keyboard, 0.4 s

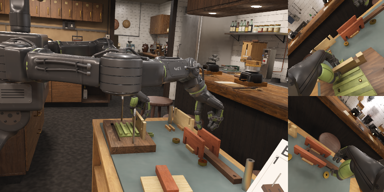R 235 276 812, 0 100 0, 96 0 29, 27, tips 15 26 125, 24 68 125, 6 68 125, -10 41 66, -22 39 59. L 2 322 996, 0 100 0, -96 0 -29, 17, tips 15 -30 124, 25 -62 126, 5 -62 125, -10 -43 56, -22 -42 51. Base. Camera 422, 2 22 98, 100 -7 0

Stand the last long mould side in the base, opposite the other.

L> z11 thumb 0 -2 0 index -1 2 0 middle 1 0 0 ring 0 0 6 little 1 2 7
